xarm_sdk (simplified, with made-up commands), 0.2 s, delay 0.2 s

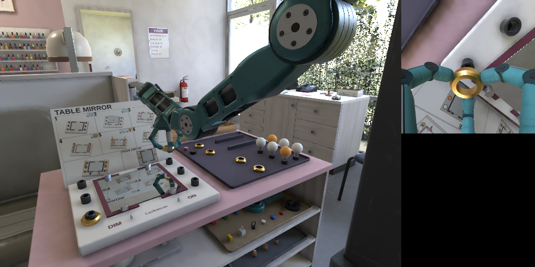R 622 48 89, -1 0 -100, -28 96 1, 43, tips 0 -32 138, 25 14 136, -25 14 136. Base. Camera -177 359 427, 82 -48 -30, -51 -86 -2
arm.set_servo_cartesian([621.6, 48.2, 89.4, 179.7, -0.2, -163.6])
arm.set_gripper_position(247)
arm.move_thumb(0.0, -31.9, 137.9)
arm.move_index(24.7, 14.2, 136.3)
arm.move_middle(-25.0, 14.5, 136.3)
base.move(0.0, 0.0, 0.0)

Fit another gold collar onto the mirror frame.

arm.set_servo_cartesian([621.5, 49.4, 56.1, 179.7, -0.2, -163.6])
arm.set_gripper_position(163)
arm.move_thumb(0.0, -26.3, 135.8)
arm.move_index(18.5, 10.2, 133.7)
arm.move_middle(-18.8, 11.3, 133.8)
